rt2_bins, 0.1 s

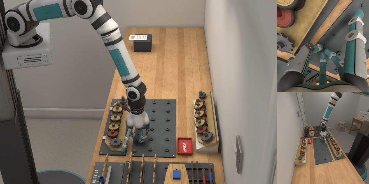R 502 -299 19, 0 0 -100, 87 -49 0, 10, tips 0 -13 147, 102 -33 139, 7 10 146, -8 11 147, -102 -33 139. Base. Camera 293 -1779 1173, 12 84 -52, 99 -17 -4

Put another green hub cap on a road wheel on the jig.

0 123 130 141 128 128 124 255 128 128 128 128 128 128 129 129 129 128 128 128 128 128 127 128 128 128
